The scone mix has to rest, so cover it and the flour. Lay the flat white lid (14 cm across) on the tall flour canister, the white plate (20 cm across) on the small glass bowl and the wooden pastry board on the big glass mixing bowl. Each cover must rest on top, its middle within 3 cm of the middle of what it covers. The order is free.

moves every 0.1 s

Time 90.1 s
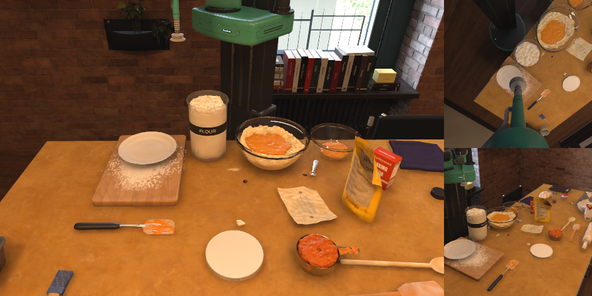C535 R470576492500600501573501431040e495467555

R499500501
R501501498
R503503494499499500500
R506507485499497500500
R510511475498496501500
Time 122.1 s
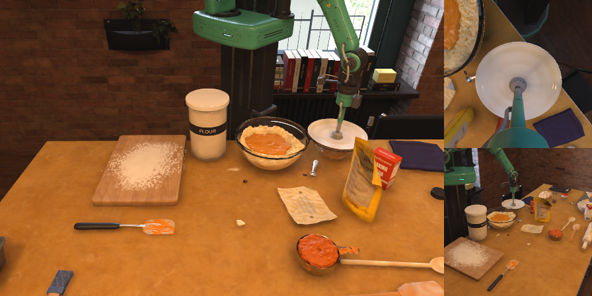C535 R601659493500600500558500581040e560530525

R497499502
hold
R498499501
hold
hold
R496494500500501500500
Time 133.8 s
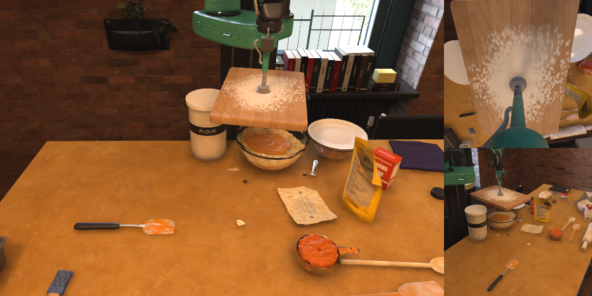C535 R535609475499600500599501487000e516486529

R534528509500501499500
R522537511500501499500
R509540512500502499500
R501536509
R497526507
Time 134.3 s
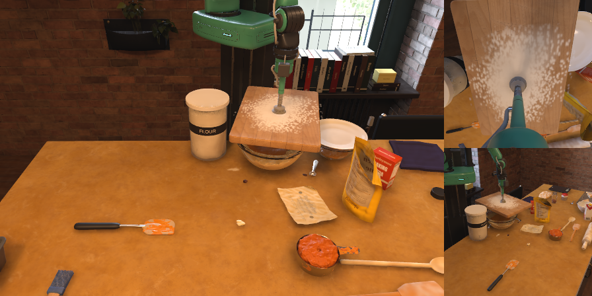C535 R546629481500600499599500484000e525496522

R497514505
R499503501
Re503498494
Re502497495
Re502497496
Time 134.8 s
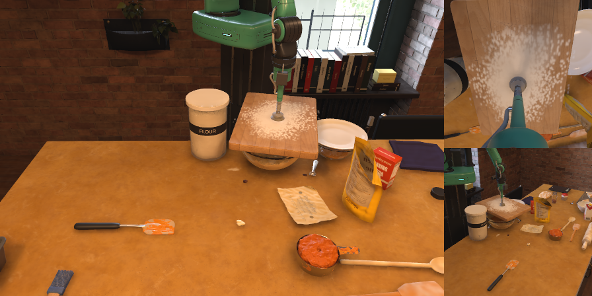C535 R546634482500600499599500484000e526498520

Re502498497
R498496500
R498496500
R498499500
R497504500
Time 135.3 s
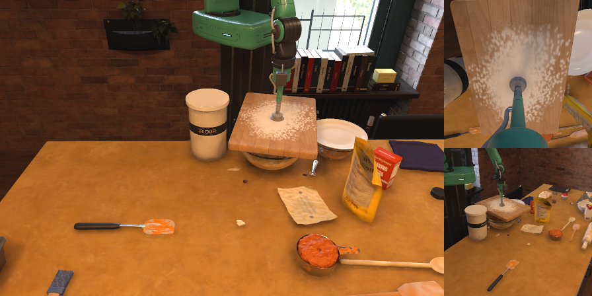C535 R546635482500600500599500484000e527499520

R496511500501500501500
R496515500
R498514500
R498510500
R499505500
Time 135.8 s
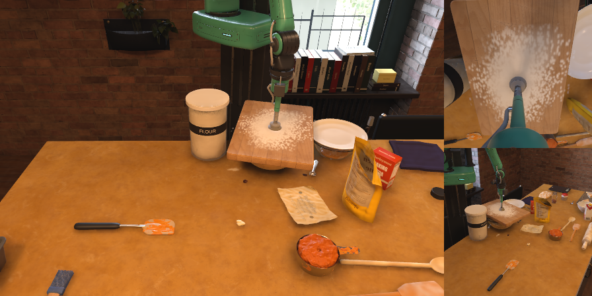C535 R545644482499600500599501484000e528505515

R498506501500500500530
R499504500
hold
hold
hold
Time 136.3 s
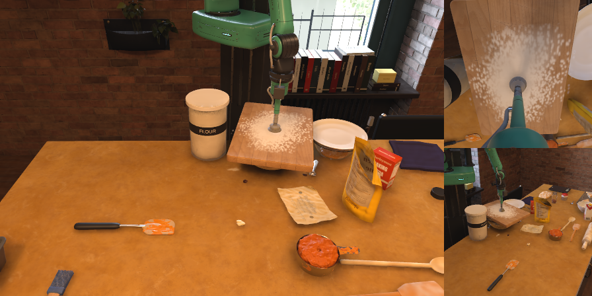C535 R545645483499600500599501484000e529506515

hold
hold
R498500502
hold
hold
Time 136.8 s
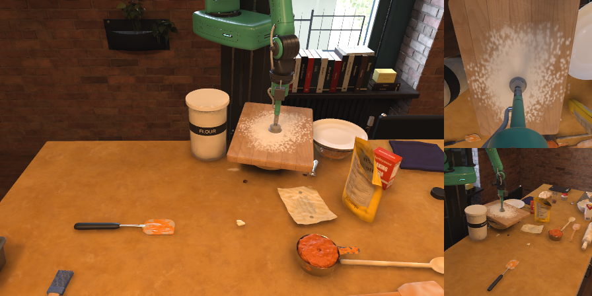C535 R545646482499600500599501484040e529506515

hold
R499500501
hold
hold
hold
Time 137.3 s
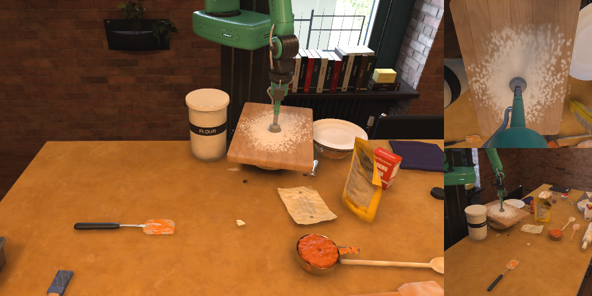C535 R545646482499600501599501484040e529506515

R499499501
hold
R500499501
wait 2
R499499501
R499497501
R499493501
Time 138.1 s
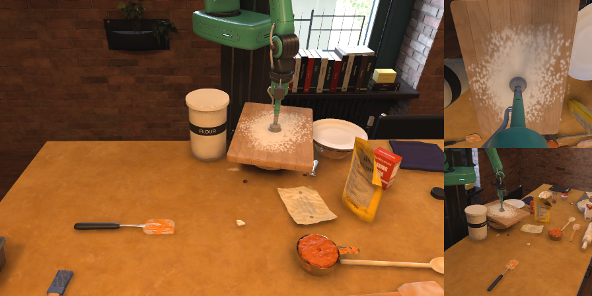C535 R545645483499600501599501484040e529506515

R499485501
R499476501
R499467501
R499461501
R499460501
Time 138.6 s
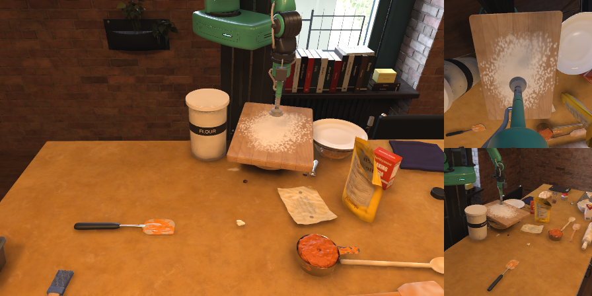C535 R545629483499600500599501484040e525496522

R499465501
R499473501
R499482500
R499490500
hold
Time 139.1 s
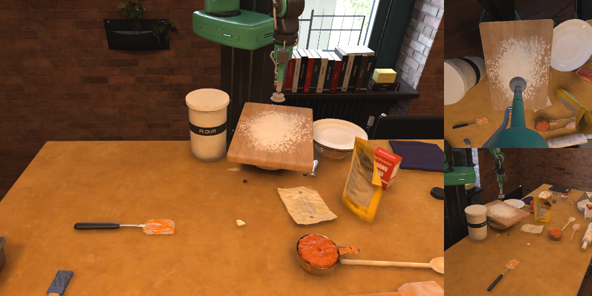C535 R545618483499600500599501484040e522488528

hold
hold
hold
hold
hold
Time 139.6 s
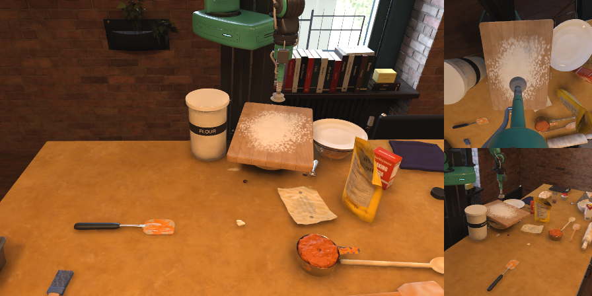C535 R545618483499600501599501484040e522488528

hold
hold
hold
hold
hold
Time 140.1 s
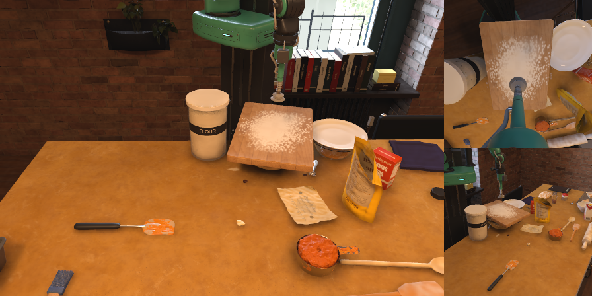C535 R545618483499600501599501484040e522488528

done
